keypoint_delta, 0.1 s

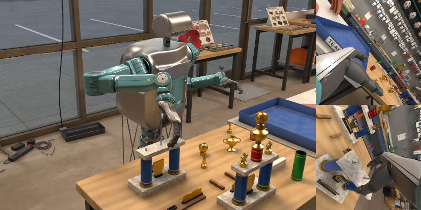R 31 586 1152, -36 89 -27, 62 1 -79, 73, tips 15 3 125, 21 90 126, 4 90 126. L 430 631 1903, -40 -3 -92, -91 -14 40, 96, tips 15 12 123, 21 -106 124, 4 -106 125. Base. Camera 781, 0 36 93, 100 -1 0

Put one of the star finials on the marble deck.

R500496501503499495499500504t500503500i500497500m500497500 L500500500
